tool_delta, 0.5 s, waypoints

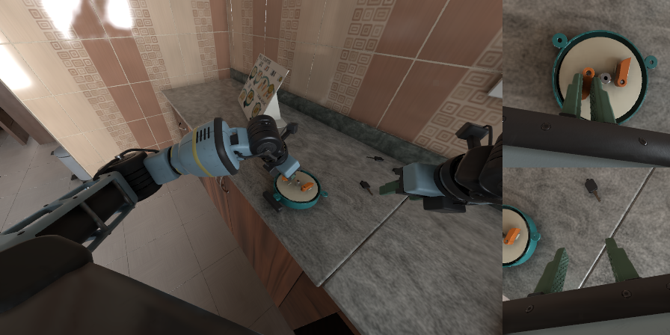R 330 294 234, 12 86 50, 97 0 -23, 50. L 120 377 375, 45 85 29, 55 -1 -83, 12. Base. Head 17 43. Camera 444, 0 68 73, 100 0 0

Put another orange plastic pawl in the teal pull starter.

R500500500 L494500509500500500488 B500500500 E501500
